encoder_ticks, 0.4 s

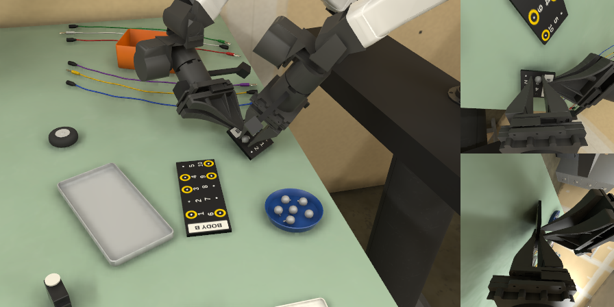R joints 12 53 73 50 30 -6, 450 -68 35, -15 85 -50, -25 46 85, 5. L joints 41 31 99 20 79 -97, 454 -25 38, 25 -46 -85, 56 -65 51, 19. Camera 776 644 563, -32 -73 -60, -93 38 3
2186,2652,2884,2617,2392,1984,5,2511,2403,3178,2271,2946,941,19

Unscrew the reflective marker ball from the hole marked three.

2186,2652,2884,2617,2392,1984,0,2508,2391,3209,2249,2944,804,10
